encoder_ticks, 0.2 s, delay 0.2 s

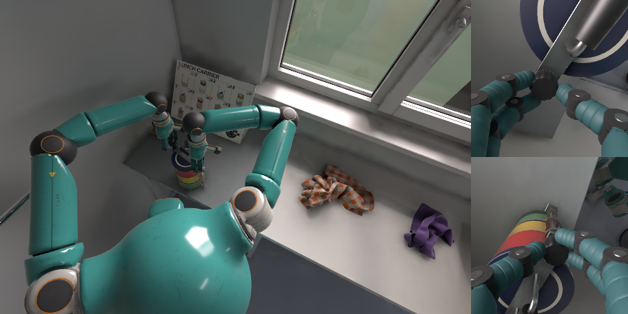R joints 82 69 -53 133 102 -97 -63, 314 -181 210, -1 0 -100, -83 56 1, 13, tips 0 -12 145, 12 13 148, -12 22 148. L joints 121 20 -96 72 119 -76 35, 445 -100 210, 0 -2 -100, -82 58 -1, 15, tips 0 14 146, 12 -21 149, -12 -15 149. Torso joints 484. Base. Camera -151 -88 997, 47 -24 -85, -41 -91 4
2977,2831,1440,3558,3212,942,1331,13,0,-12,145,12,13,148,-12,22,148,3419,2274,958,2868,3406,1185,2450,15,0,14,146,12,-21,149,-12,-15,149,484,0,0,2048

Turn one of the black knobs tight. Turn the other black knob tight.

2984,2832,1433,3557,3212,946,1454,0,0,9,133,12,3,145,-12,4,142,3416,2277,967,2876,3400,1180,2340,0,0,5,141,12,-5,144,-12,-10,147,484,0,0,2048
